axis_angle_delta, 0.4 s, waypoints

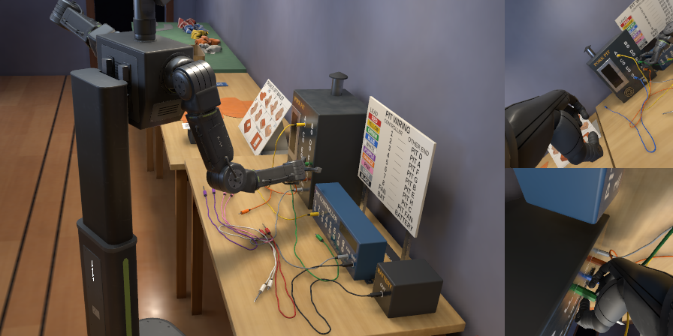R 603 -188 171, 82 51 25, 15 22 -96, 11, tips 15 23 90, 15 56 91, 6 36 62, -8 34 55, -19 33 48. L 403 298 353, 29 -17 -94, -82 47 -33, 13, tips 14 -22 90, 14 -58 92, 5 -37 62, -8 -34 55, -18 -33 50. Base. Camera -831 -1375 994, 64 65 -42, 73 -68 5

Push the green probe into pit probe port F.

right position: -0.2 0.1 0.1; rotation: -0.57 -0.81 0.17 0.2; gripper: 1.0; thumb: 0.0 0.1 0.0; index: 0.0 -0.1 0.1; middle: 0.0 0.0 0.0; ring: 0.0 0.0 0.2; little: 0.1 -0.1 0.3
left position: -0.2 0.2 0.0; rotation: -0.03 -0.95 0.31 0.1; gripper: 1.3; thumb: 0.0 0.0 0.0; index: 0.0 0.0 0.0; middle: 0.0 0.0 0.0; ring: 0.0 0.0 0.0; little: 0.0 0.0 0.0
base: 0.0 0.0 0.0
